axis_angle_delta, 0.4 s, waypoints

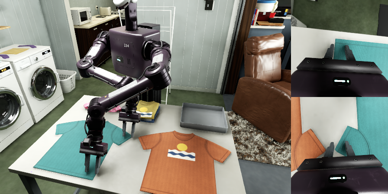R 373 237 825, 44 23 -87, 44 -90 -1, 36. L 636 267 823, 45 22 -87, 45 -89 0, 36. Base. Camera 909 802 1513, -67 -55 -51, -63 78 -1

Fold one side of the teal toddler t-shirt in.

right position: 0.0 0.0 -0.6
left position: 0.0 0.0 -0.7
